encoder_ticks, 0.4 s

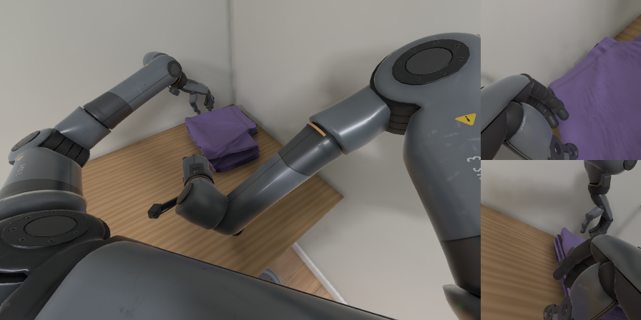R joints 110 15 -106 126 26 -74 135, 346 224 93, 23 25 -94, 85 41 32, 34, tips 17 21 124, 26 72 125, 6 72 125, -15 73 121. L joints 43 66 -30 91 86 -64 -19, 657 312 115, 5 1 -100, -73 68 -3, 32, tips 17 -23 124, 26 -71 125, 6 -71 124, -15 -71 121. Torso joints 551. Base. Head 14 52. Camera 123 18 519, 60 15 -79, 24 -97 0
3300,2219,838,3478,2348,1205,3583,34,17,21,124,26,72,125,6,72,125,-15,73,121,2533,2799,1705,3086,3023,1318,1829,32,17,-23,124,26,-71,125,6,-71,124,-15,-71,121,551,0,0,2048,2207,2640

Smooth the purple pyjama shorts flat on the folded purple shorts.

3299,2221,837,3478,2347,1206,3583,34,17,21,124,26,72,125,6,72,124,-15,73,120,2433,2866,1774,3147,3080,1360,1795,33,17,-23,123,26,-71,125,6,-71,124,-15,-71,121,551,0,0,2048,2208,2640
